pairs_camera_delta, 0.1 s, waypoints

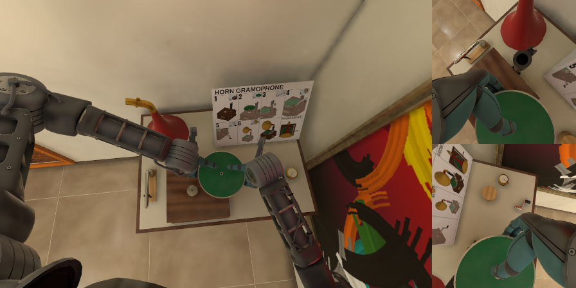R 79 99 728, -62 1 78, 71 43 56, 61, tips 15 9 125, 22 84 125, 4 85 125, -13 85 122. L -33 84 732, 68 24 69, 74 -19 -65, 61, tips 15 -9 124, 21 -85 125, 4 -85 125, -12 -85 122. Base. Head 24 69. Camera 939, 0 -36 -93

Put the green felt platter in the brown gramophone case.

R: position x=-65 y=+25 z=-18 rotation rx=+0.1 ry=+2.0 rz=+4.9 grip=-1 thumb thumb_x=+0 thumb_y=+0 thumb_z=+0 index index_x=+0 index_y=-1 index_z=+0 middle middle_x=+0 middle_y=-1 middle_z=+1 ring ring_x=+0 ring_y=-1 ring_z=+0 | L: position x=-62 y=+15 z=-15 rotation rx=+0.0 ry=+2.2 rz=+5.2 grip=-1 thumb thumb_x=+0 thumb_y=+0 thumb_z=+0 index index_x=+0 index_y=+2 index_z=+0 middle middle_x=+0 middle_y=+0 middle_z=+0 ring ring_x=+0 ring_y=+2 ring_z=-1 | base forward=+1 left=+0 turn_left=+0.0 | head pan=-0.4 tilt=-0.3
